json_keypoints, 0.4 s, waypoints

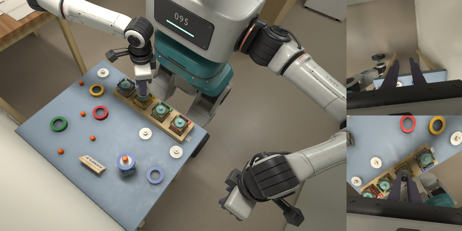R 275 -46 128, 0 0 -100, -67 -74 0, 16. L 420 386 179, 0 0 -100, 100 1 0, 32. Base. Camera 608 272 800, -42 -22 -88, -60 79 9
{"right": {"points": [274.6, -46.2, 247.6, 287.0, -32.8, 127.6, 262.6, -59.9, 127.6]}, "left": {"points": [419.7, 386.1, 299.2, 445.7, 386.2, 179.2, 394.1, 385.8, 179.2]}, "base": [0.0, 0.0, 0.000]}

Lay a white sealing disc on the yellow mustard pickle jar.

{"right": {"points": [274.9, -46.3, 242.6, 285.0, -35.5, 122.6, 265.2, -57.4, 122.6]}, "left": {"points": [419.7, 385.8, 299.4, 445.8, 385.8, 179.5, 394.3, 385.5, 179.4]}}
